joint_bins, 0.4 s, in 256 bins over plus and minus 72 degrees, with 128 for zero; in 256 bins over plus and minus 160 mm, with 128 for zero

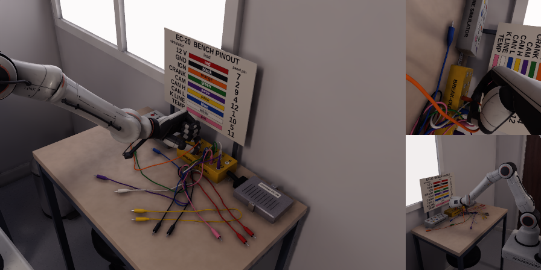R joints 2 24 112 38 -29 -86, 785 -118 78, 49 -72 -49, 83 56 1, 0, tips 22 56 154, 26 77 156, 10 63 89, -14 60 80, -31 59 72. Torso joints 441. Base. Camera 54 -709 778, 64 52 -57, 66 -75 6

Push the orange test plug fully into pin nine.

128 130 128 126 125 132 0 128 128 128 128 128 128 128 128 128 127 129 127 128 128 128 127 128 128 128
